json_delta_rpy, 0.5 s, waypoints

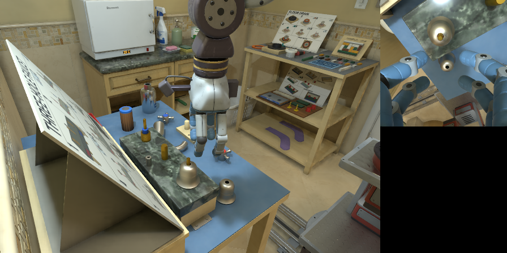R 781 -265 180, 0 0 -100, -48 -88 0, 37, tips 19 -26 146, 18 27 146, -18 27 147, -18 -27 147. Base. Camera 1054 41 467, -52 -68 -52, -81 59 3

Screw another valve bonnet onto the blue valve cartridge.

{"arm": {"position": {"x": -50.2, "y": 18.5, "z": -68.3}, "rotation": {"roll": 0.1, "pitch": 0.1, "yaw": 21.3}, "thumb": {"thumb_x": 0.0, "thumb_y": -0.2, "thumb_z": 0.0}, "index": {"index_x": 0.0, "index_y": 0.7, "index_z": 0.1}, "middle": {"middle_x": 0.0, "middle_y": -0.2, "middle_z": 0.0}, "ring": {"ring_x": 0.0, "ring_y": -0.3, "ring_z": -0.1}}, "base": {"forward": 0.0, "left": 0.7, "turn_left": 0.0}}
